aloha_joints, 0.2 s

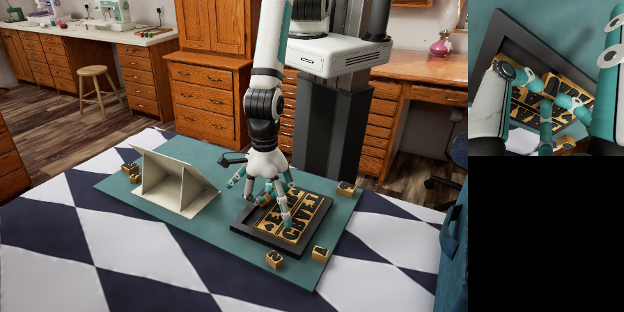R joints -39 51 99 6 29 -155, 468 353 55, -2 5 -100, -99 -15 1, 21, tips 0 -19 132, 106 -35 135, 11 15 132, -10 14 131, -100 -33 139. Torso joints 741. Base. Camera 847 866 567, -42 -74 -52, -86 51 -4
[-0.688, 0.892, 1.733, 0.111, 0.499, -2.702, 0.13, 0.000, -0.019, 0.132, 0.106, -0.035, 0.135, 0.011, 0.015, 0.132, -0.010, 0.014, 0.131, -0.100, -0.033, 0.139, 0.741, 0.000, 0.000, 0.000]

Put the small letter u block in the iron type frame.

[-0.688, 0.877, 1.738, 0.109, 0.511, -2.700, 0.12, 0.000, -0.017, 0.131, 0.107, -0.035, 0.135, 0.011, 0.013, 0.131, -0.010, 0.015, 0.132, -0.101, -0.033, 0.139, 0.741, 0.000, 0.000, 0.000]
